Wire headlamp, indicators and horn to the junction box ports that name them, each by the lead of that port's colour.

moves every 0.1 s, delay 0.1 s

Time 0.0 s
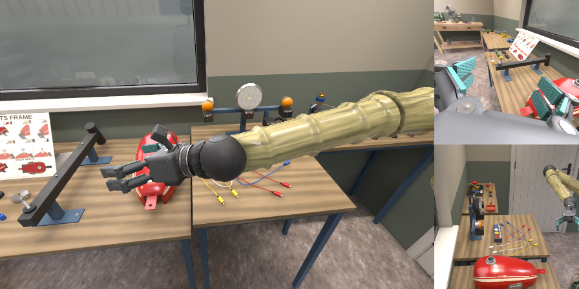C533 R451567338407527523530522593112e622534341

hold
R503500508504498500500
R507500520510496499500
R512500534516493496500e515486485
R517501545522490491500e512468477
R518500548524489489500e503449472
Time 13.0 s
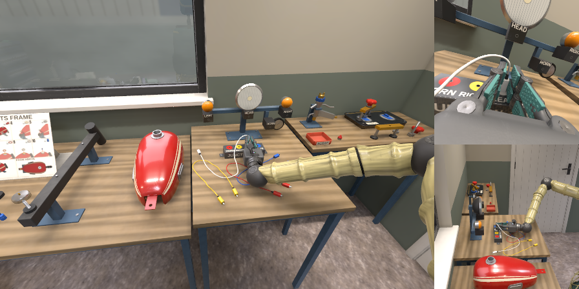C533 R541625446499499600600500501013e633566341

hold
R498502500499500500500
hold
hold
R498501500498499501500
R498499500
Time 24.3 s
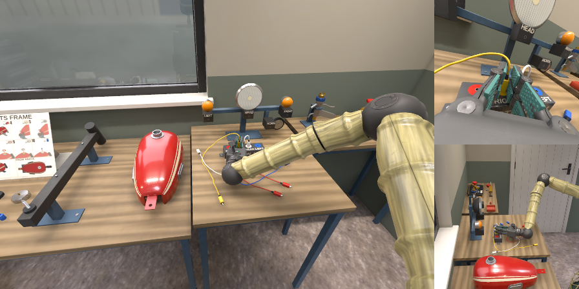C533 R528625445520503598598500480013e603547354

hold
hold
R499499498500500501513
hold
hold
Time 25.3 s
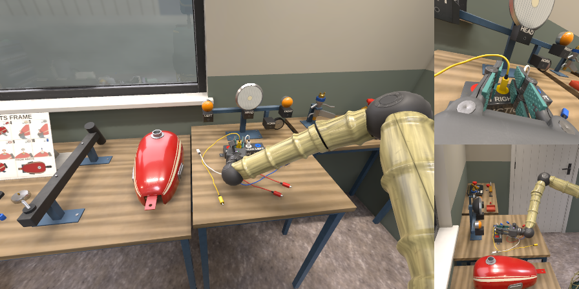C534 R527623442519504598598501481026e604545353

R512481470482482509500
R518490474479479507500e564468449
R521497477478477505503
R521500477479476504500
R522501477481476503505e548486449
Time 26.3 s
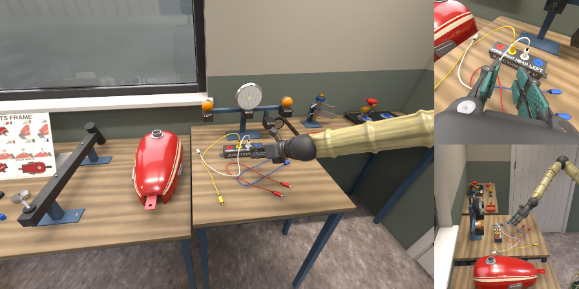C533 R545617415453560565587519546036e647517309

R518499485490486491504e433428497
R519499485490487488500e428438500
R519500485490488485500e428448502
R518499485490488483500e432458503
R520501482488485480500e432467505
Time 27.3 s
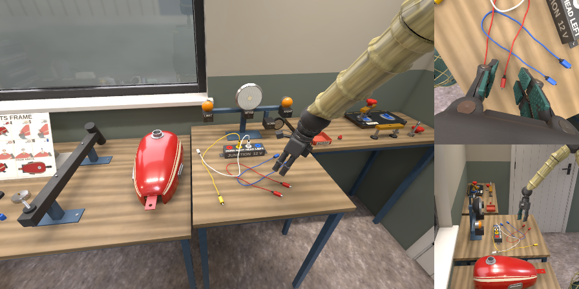C533 R566620395481598507556505582043e579473313

R505518497497497490500
R503512499499499496500
R503506498
hold
hold
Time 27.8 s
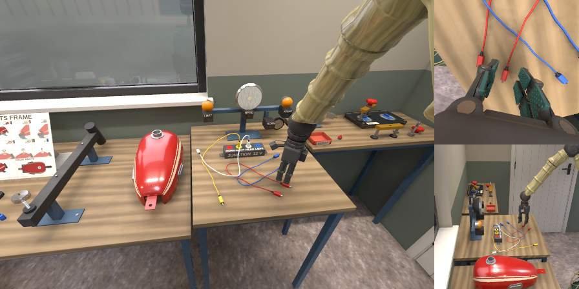C533 R569628394496600500552502586043e564476320

hold
hold
R498506501500500499496
R497513501500500498482
R496519501500500497500
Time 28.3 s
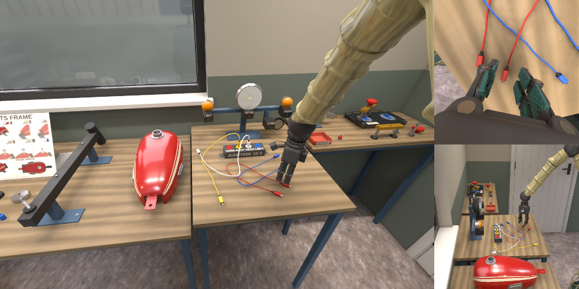C533 R569629394497600500552501586043e563477321

R498521501500500498493
R499517500500500499500
R500512500
R499506499
R499503499
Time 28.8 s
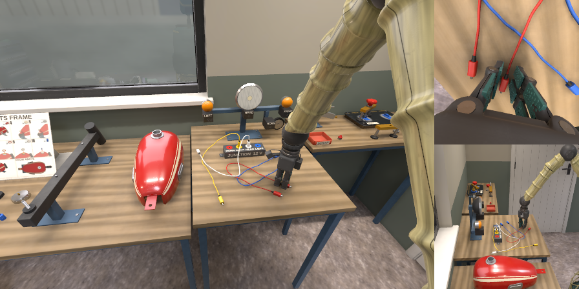C533 R568638394500600500551500586024e559482326

hold
R500504500500500500490
R500504500500500500490
R500504500500500500479
hold
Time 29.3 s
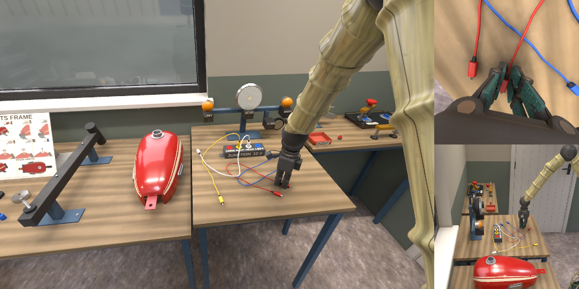C533 R568638394500600500551500586014e559482327

hold
hold
hold
hold
R500490500e502494494
R498476502501501500500e502485485
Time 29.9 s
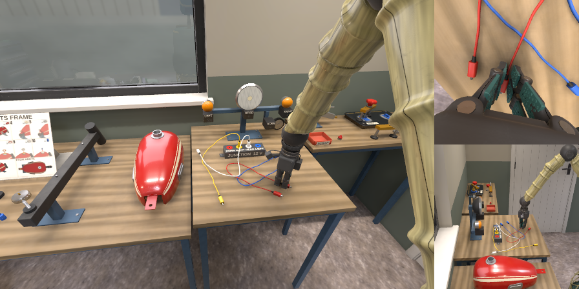C533 R568638394500600500551500586013e559482327

R489461508508505502500e501476474
R479455516516509505500e500472467
R472462523522512507500e506476469
R468474527526513509500e515485478
R466484529528513512500
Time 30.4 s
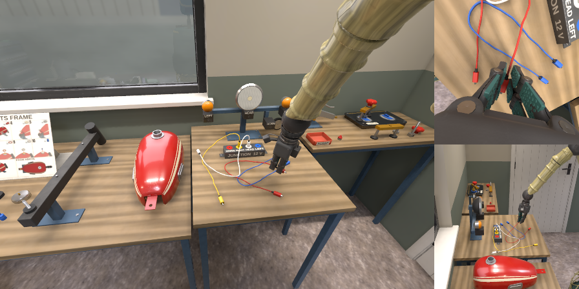C533 R560620401495598521562486577013e560471314

R466489528528513514500
R466494528527513515500
R467498528527512516500
R466499528527510518500e570545533
R466499527527509519500e565557539
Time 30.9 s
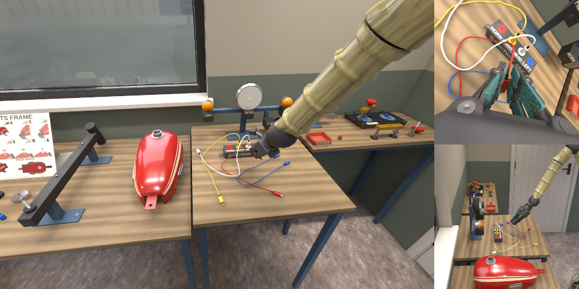C533 R541615416485572568583472548013e580475316

R466498527527508520500e554567543
R467498528527506521500e537571545
R468499531527504521500e515569545
R469501533526503520500e502569544
R476504532519501515500e495559535
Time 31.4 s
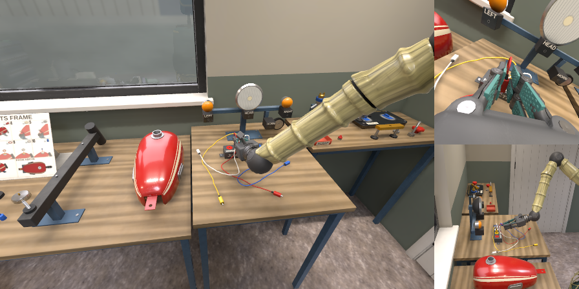C533 R523614432479525594596489525013e600507338

R485506529512500510500e494540523
R493507518
R497508506502500501500
R499506500
hold
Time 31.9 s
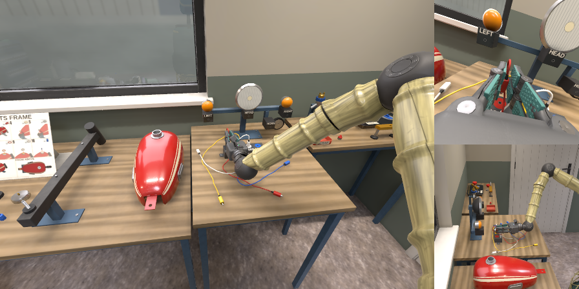C533 R516616444478502598598500522013e598525349

hold
hold
hold
R500502500
R501504500
R502505501
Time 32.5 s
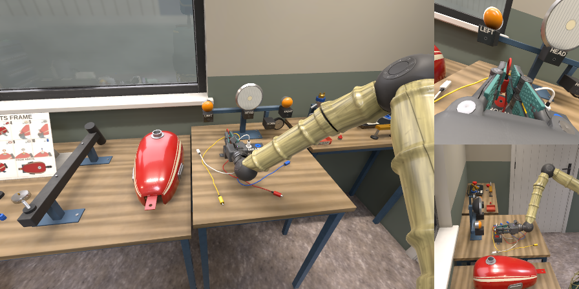C533 R516617444478502598598500522013e598526349

R502505501
R502505500
R502504500
R501505500
R500506499
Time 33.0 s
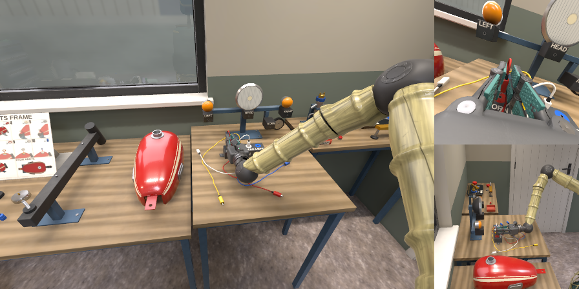C533 R517620444478502598598500522013e599528350

R500506499
R500505500
R500505500
R500506500
R500508499
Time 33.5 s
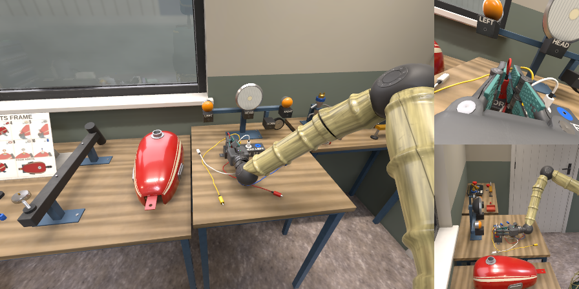C533 R517623444478502598598500522013e599531351

R500509499
R500511500
R500512500
R500514500
R500515500
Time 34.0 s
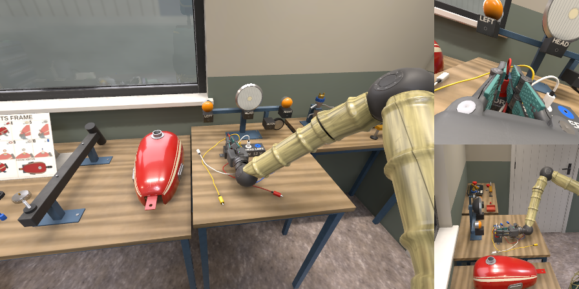C533 R517624444478500598598500522013e599533352

R500501501499500500500
hold
hold
hold
hold
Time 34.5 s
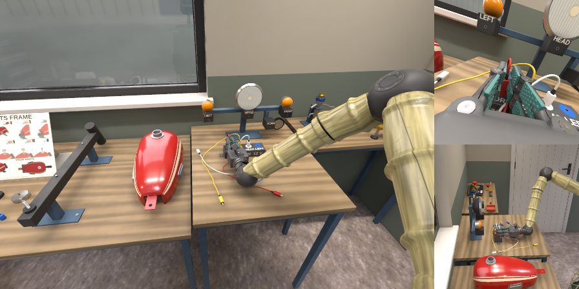C533 R517625444478500598598500522013e599533352

hold
R500500500498500499500
R500499500
hold
R500499499500500500500
hold
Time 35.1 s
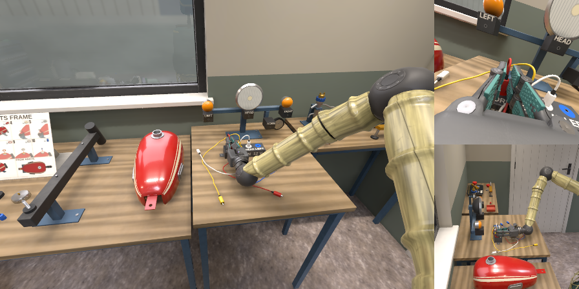C533 R517625444478502598598500522013e599532351

hold
R500499499500500500513
hold
hold
hold
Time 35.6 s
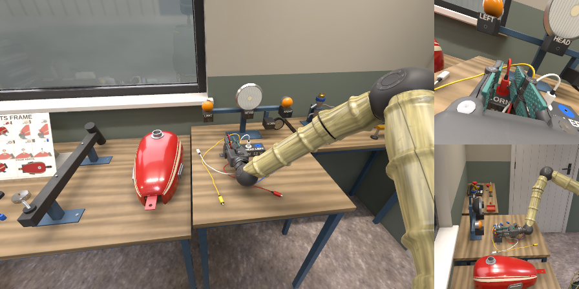C533 R517624444478502598598500522026e599532351

R501497494
R503490484
R510482478497497497500e515474483
R519476479493491491500e523455470
R524478486489486485500e524447462
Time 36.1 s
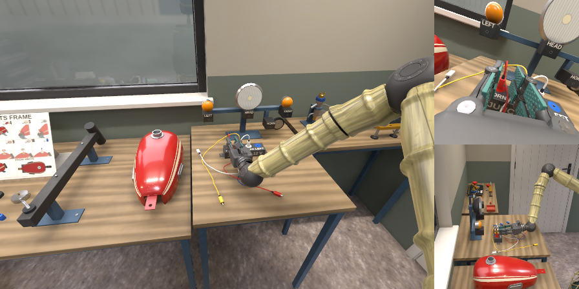C534 R520619436475506597597497526026e603526347

R528490495487484479500e516450463
R529499501487481475503
R529501503488479475500
R529501502489478476503
R529501501490478476500
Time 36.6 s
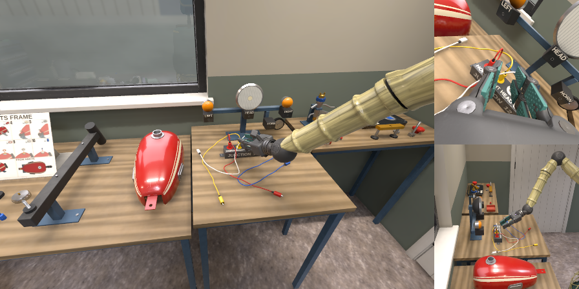C533 R536616435454541579575470559031e614504329

R528501502490478476503
R526501502491477476500
R527501502492477475503
R527502501492478476500
R524500500491478476500
